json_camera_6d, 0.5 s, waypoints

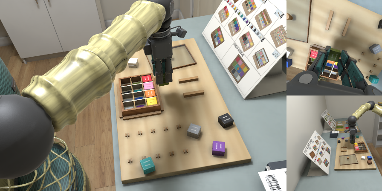R 61 -69 859, 11 70 71, 17 69 -70, 32. Camera 691, -10 -70 -71
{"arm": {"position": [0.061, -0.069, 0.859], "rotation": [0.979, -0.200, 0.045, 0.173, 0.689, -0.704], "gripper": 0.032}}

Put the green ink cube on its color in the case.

{"arm": {"position": [-0.023, -0.088, 0.917], "rotation": [0.985, -0.170, 0.028, 0.140, 0.697, -0.703], "gripper": 0.000}}
